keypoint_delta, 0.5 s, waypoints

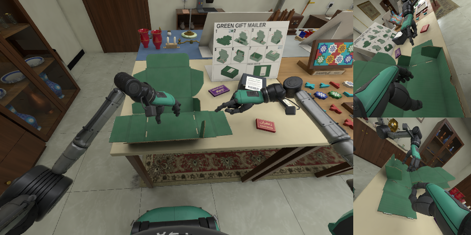R 233 430 375, -33 94 2, -92 -33 21, 0, tips 33 78 94, 29 110 121, 6 40 64, -10 37 59, -22 38 54. L -35 415 340, 0 100 1, -86 0 -52, 66, tips 15 -9 126, 21 -90 126, 4 -90 125, -13 -91 122, -27 -92 108. Base. Head -3 43. Camera 1282, 1 77 63, 100 -1 0

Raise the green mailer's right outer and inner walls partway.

R517502499495499492495498492t500500500i500500500m500500500r500500500l500500500 L489480445532503496479498520t500494498i500509499m500509500r500507500l500510501 B500500500 E501500
